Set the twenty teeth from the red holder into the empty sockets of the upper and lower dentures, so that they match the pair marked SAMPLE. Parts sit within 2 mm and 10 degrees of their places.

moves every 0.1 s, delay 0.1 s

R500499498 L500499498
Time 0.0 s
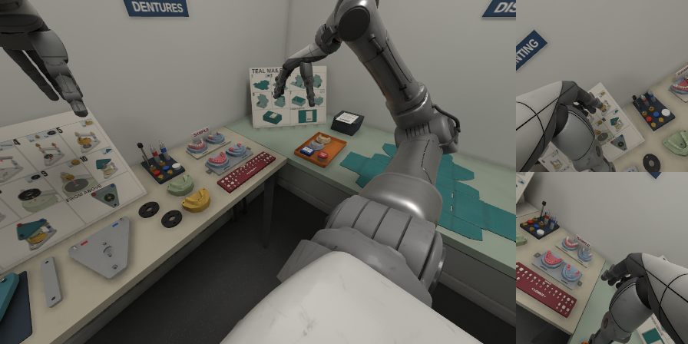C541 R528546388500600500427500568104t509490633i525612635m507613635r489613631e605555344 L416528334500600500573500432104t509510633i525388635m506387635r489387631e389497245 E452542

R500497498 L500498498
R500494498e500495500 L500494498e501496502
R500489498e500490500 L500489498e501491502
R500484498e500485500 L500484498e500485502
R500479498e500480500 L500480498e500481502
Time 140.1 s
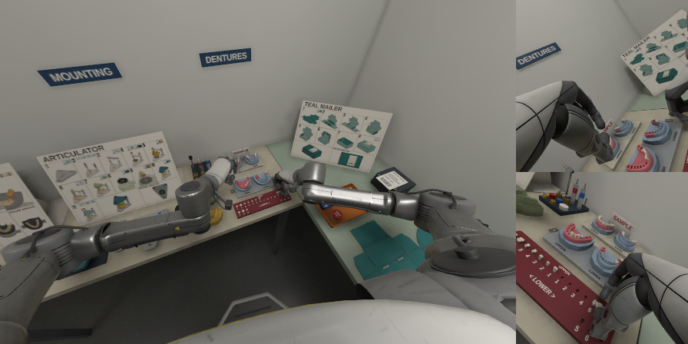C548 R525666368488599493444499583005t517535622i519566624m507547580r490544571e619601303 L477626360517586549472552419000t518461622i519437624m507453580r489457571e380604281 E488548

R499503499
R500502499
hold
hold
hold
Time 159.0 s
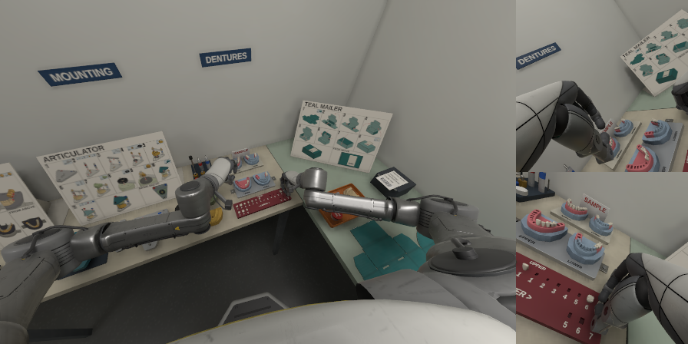C548 R532668371486599498469498595000t518541622i519560623m507547575r490544567e620603300 L477626360517586549472552419000t518461622i519437624m507453580r489457571e380604281 E488548

R499496499
R500495499
R500495499
hold
hold
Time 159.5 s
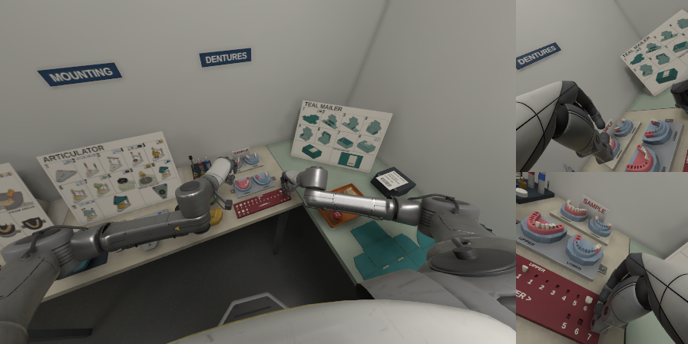C548 R532667371486599498469498595000t518541622i519560624m507547575r490544567e621602300 L477626360517586549472552419000t518461622i519437624m507453580r489457571e380604281 E488548

hold
R499498500
R498497501
R498498502
R498500503
R498501502
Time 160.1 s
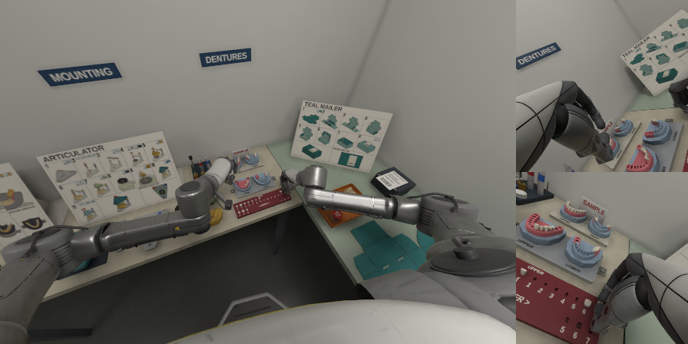C548 R532667372486599497469498595000t518541622i519560624m507547575r490544567e620602301 L477626360516586549472552419000t518461622i519437624m507453580r489457571e380604281 E488548

R499502500i500498499
Rt500501500i500499500
Rt500499500i500501500
hold
Rt500499500i500501500
Rt500499500i500501500
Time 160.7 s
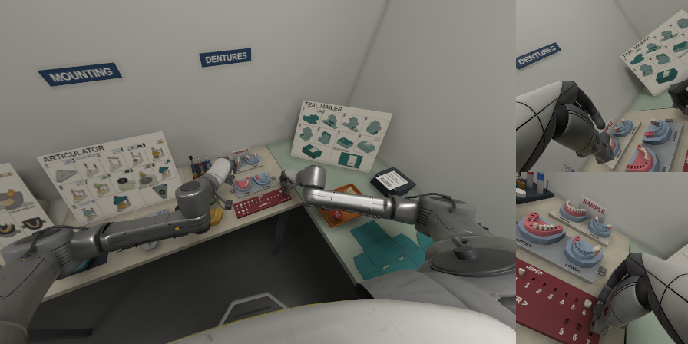C548 R532667372486599497469498595000t518539622i519562624m507547575r490544567e620603301 L477626360517586549472552419000t518461622i519437624m507453580r489457571e380604281 E488548

Rt499496500i499504500
hold
Rt500498500m500500501r500500501
Rm500500502r500500503
Rr500500504
Rm500500502
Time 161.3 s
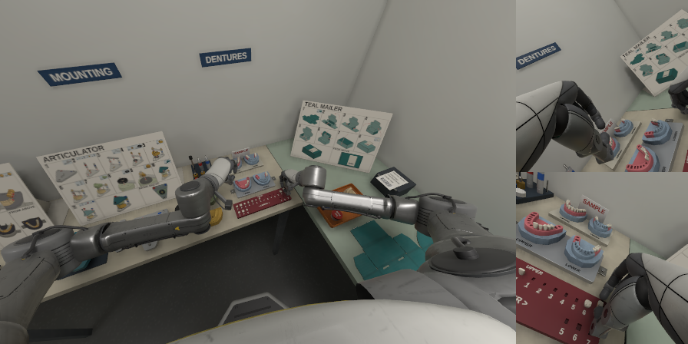C548 R532667372486599497469498595004t517536622i518566624m507547576r490544569e620603301 L477626360517586549472552419000t518461622i519437624m507453580r489457571e380604281 E488548

Rm499500502
Rm499500502
Rm500500502r500500501
Rm500501502
R499500499
R499501498t500502500i500498500
Rt501505500i501495500
hold
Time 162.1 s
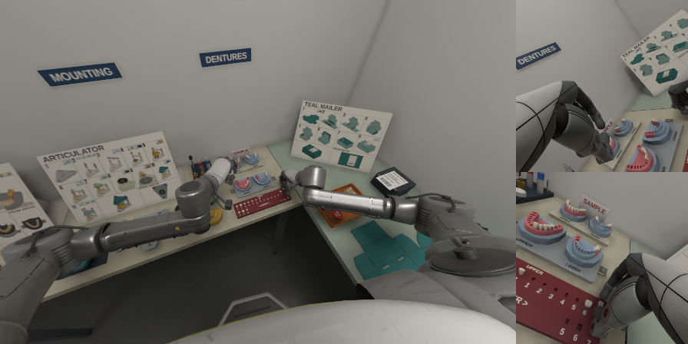C548 R531668372486599497469498595003t517537622i518565624m507547580r490544571e619603301 L477626360517586549472552419000t518461622i519437624m507453580r489457571e380604281 E488548

Rt501505500i501495500
Rt500501500i500498499
Rt500502499i500497498m500500498r500500498
Rm500500497r500500497
Ri500498499m500500497
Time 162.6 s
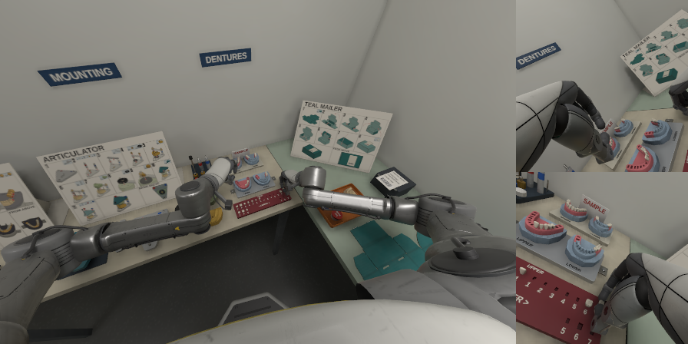C548 R531668372486599497469498595000t518540622i519562624m507547579r490544570e619603301 L477626360517586549472552419000t518461622i519437624m507453580r489457571e380604281 E488548

Rm500500498r500500498
hold
hold
R500498499
R500497499
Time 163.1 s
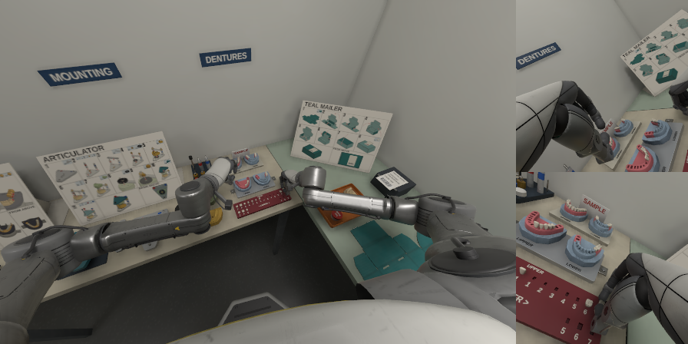C548 R531668372486599497469498595000t518540622i519562624m507547576r490544568e619603301 L477626360517586549472552419000t518461622i519437624m507453580r489457571e380604281 E488548

R500496499
R499495499
R499496499
hold
hold
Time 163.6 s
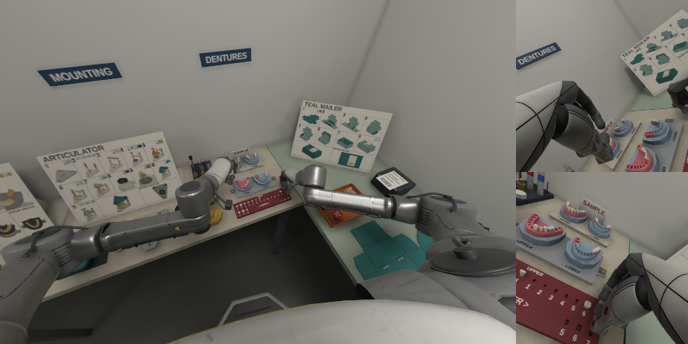C548 R531667372486599498469498595000t518540622i519562624m507547576r490544568e620602301 L477626360517586549472552419000t518461622i519437624m507453580r489457571e380604281 E488548

R500493499
R499487499500498500500
R494481501500494500500e503482513
R488478503500488500500
R479481506500480500500
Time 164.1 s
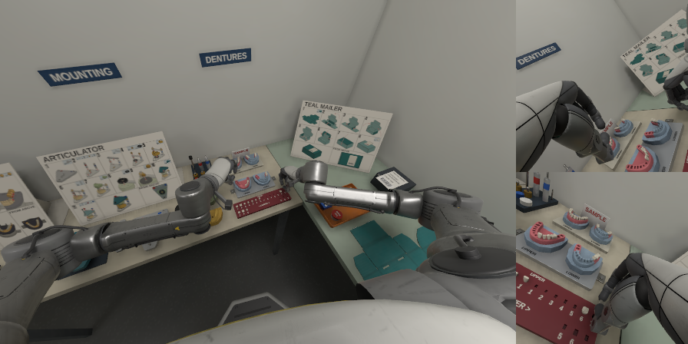C548 R529660373487599496461498592000t518540622i519562624m507547576r490544568e621596306 L477626360516585549472552419000t518461622i519437624m507453580r489457571e380604281 E488548

R472486508500474500500
R467492510500471500500
R463496511500470500500
R461498511499470500500
R460498511499470500500
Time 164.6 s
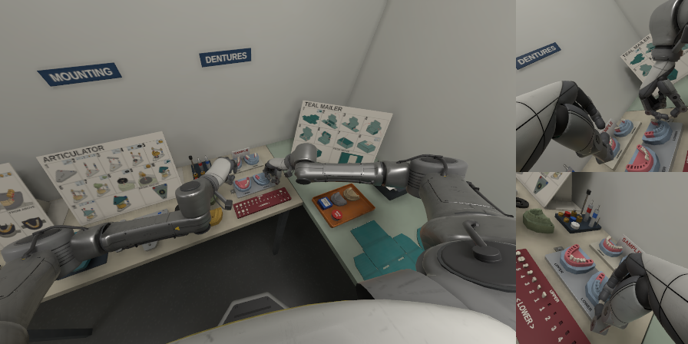C548 R512657378491599490420499561000t518540622i519562624m507547576r490544568e609582324 L477626360516586549472552419000t518461622i519437624m507453580r489457571e380604281 E488548

R460497511500470500500
R461497512500471500500
R464497510500471500500
R467497508500471501500
R474497505500475501500
